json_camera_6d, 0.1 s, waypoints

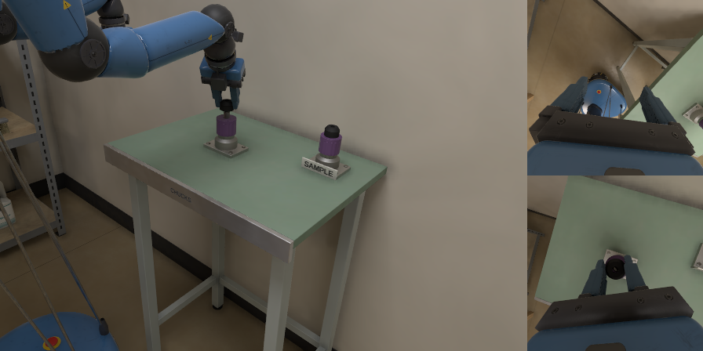R -91 -187 1024, 3 56 83, 98 14 -13, 34. L -416 -306 1199, 0 86 51, 97 13 -23, 94. Base. Camera 464, 6 -88 -48
{"right": {"position": [-0.091, -0.187, 1.024], "rotation": [0.191, -0.814, 0.549, 0.981, 0.141, -0.132], "gripper": 0.034}, "left": {"position": [-0.416, -0.306, 1.199], "rotation": [0.261, -0.498, 0.827, 0.965, 0.130, -0.226], "gripper": 0.094}, "base": [0.000, 0.000, 0.000]}

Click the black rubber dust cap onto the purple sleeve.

{"right": {"position": [-0.092, -0.179, 1.028], "rotation": [0.188, -0.810, 0.556, 0.982, 0.141, -0.128], "gripper": 0.000}, "left": {"position": [-0.415, -0.306, 1.199], "rotation": [0.261, -0.498, 0.827, 0.965, 0.130, -0.226], "gripper": 0.094}, "base": [0.000, 0.000, 0.000]}
